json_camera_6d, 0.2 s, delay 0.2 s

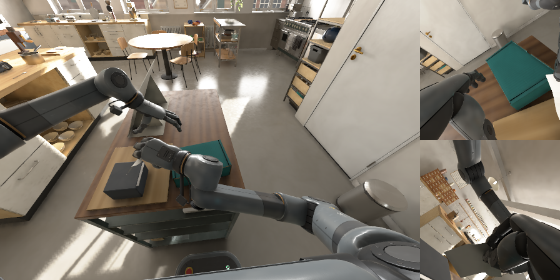R -211 50 442, -68 8 73, -63 -58 -52, 0, tips 17 42 123, 24 56 124, 6 53 124, -13 50 120. L -209 -32 570, -14 72 68, -94 12 -32, 96, tips 17 37 106, 32 -130 106, 6 -131 107, -21 -131 104. Base. Camera 1413, 0 -69 -72
{"right": {"position": [-0.211, 0.050, 0.442], "rotation": [-0.378, 0.811, -0.447, -0.627, -0.579, -0.521], "gripper": 0.000, "thumb": [0.017, 0.042, 0.123], "index": [0.024, 0.056, 0.124], "middle": [0.006, 0.053, 0.124], "ring": [-0.013, 0.050, 0.120]}, "left": {"position": [-0.209, -0.032, 0.570], "rotation": [0.310, 0.683, -0.662, -0.941, 0.120, -0.316], "gripper": 0.096, "thumb": [0.017, 0.037, 0.106], "index": [0.032, -0.130, 0.106], "middle": [0.006, -0.131, 0.107], "ring": [-0.021, -0.131, 0.104]}, "base": [0.000, 0.000, 0.000]}

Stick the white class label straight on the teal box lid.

{"right": {"position": [-0.205, 0.046, 0.436], "rotation": [-0.587, 0.734, -0.341, -0.630, -0.679, -0.377], "gripper": 0.000, "thumb": [0.018, 0.049, 0.121], "index": [0.024, 0.051, 0.123], "middle": [0.006, 0.050, 0.122], "ring": [-0.013, 0.049, 0.120]}, "left": {"position": [-0.209, -0.032, 0.570], "rotation": [0.310, 0.683, -0.662, -0.941, 0.120, -0.316], "gripper": 0.096, "thumb": [0.017, 0.037, 0.106], "index": [0.032, -0.130, 0.107], "middle": [0.006, -0.130, 0.108], "ring": [-0.020, -0.131, 0.104]}, "base": [0.000, 0.000, 0.000]}
